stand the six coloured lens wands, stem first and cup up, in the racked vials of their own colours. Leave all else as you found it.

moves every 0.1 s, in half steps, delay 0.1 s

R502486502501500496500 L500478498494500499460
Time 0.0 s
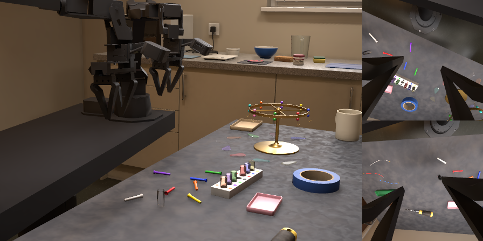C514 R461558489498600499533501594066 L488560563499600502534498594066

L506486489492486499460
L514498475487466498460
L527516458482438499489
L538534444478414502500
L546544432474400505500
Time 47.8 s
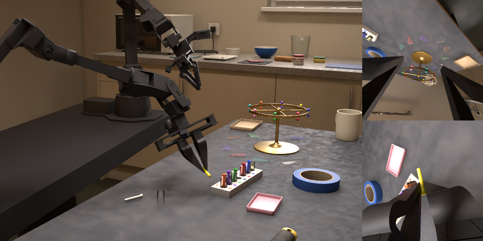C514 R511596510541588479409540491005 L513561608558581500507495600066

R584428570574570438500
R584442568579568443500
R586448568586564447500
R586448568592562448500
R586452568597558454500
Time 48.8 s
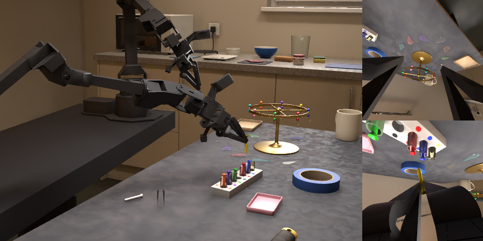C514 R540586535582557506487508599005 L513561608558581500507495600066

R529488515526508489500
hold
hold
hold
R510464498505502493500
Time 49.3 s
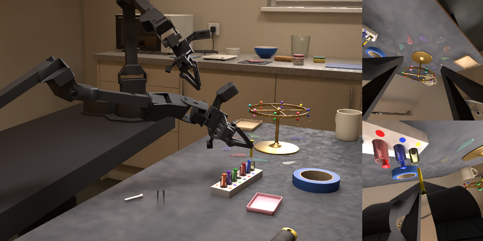C514 R544590539584552511494489599005 L513561608558581500507495600066

hold
hold
hold
R508478499503502493500
R508490499501504494500
R506504499
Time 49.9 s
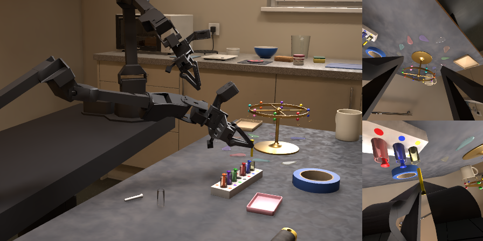C514 R545590538585552510495488599005 L513561608558581500507495600066

R504512501501502496500
R505510503
R505508503
R503502504
R502492502
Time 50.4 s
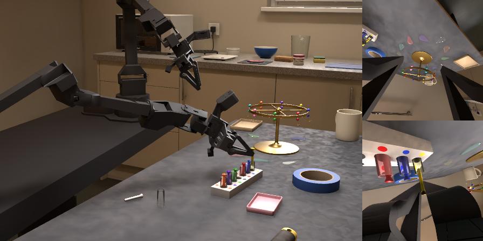C514 R545596538585551509497488599005 L513561608558581500507495600066

hold
hold
R505476503501500496513
hold
hold
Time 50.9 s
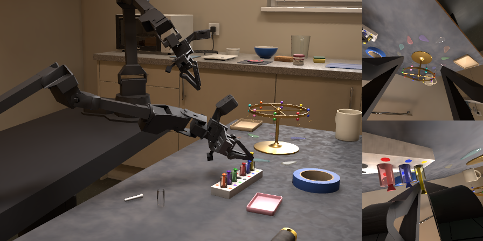C514 R545598537585551509497489599018 L513561608558581500507495600066

hold
hold
hold
R511428506506500489500
R513388506507500484500
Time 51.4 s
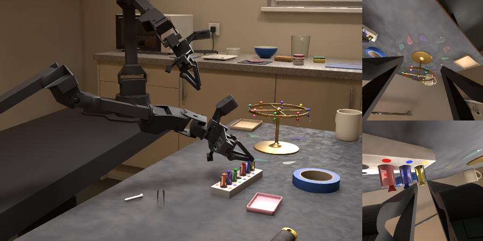C514 R545598537585552508497489599018 L513561608558581500507495600066

R499360494506502489500
R476338480505502493540
R443346456500504502540
R415370434498506509540
R394392422494508513515
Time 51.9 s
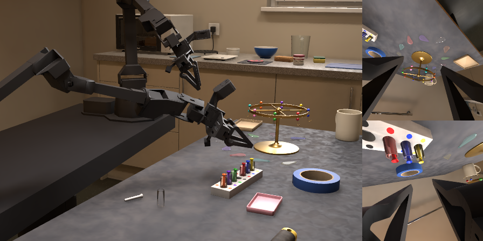C514 R541586535585552508498489599051 L513561608558581500507495600066

R381404416495508515500
R378414411495508517500
R378422411495508515500
R384430414496508513500
R394438420498508511500
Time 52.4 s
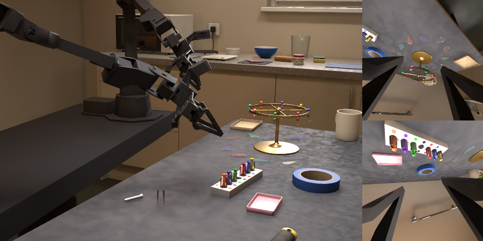C514 R518575519576565500504496600066 L513561608558581500507495600066

R413446435499506508500
R436454449501504504500
R461462466
hold
hold
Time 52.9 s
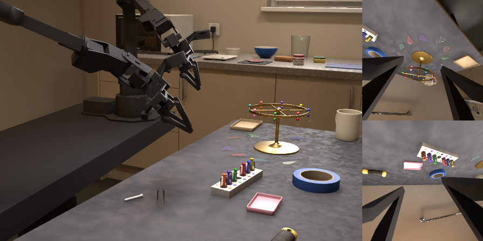C514 R502571507570571496508499600066 L513561608558581500507495600066

hold
hold
hold
hold
hold
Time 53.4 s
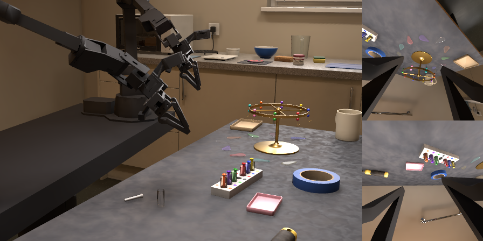C514 R500571506570572495508499600066 L513561608558581500507495600066

hold
hold
hold
hold
hold
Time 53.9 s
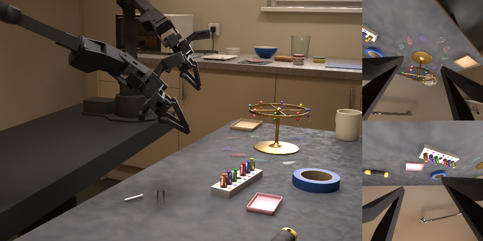C514 R500571506570572495508499600066 L513561608558581500507495600066

done
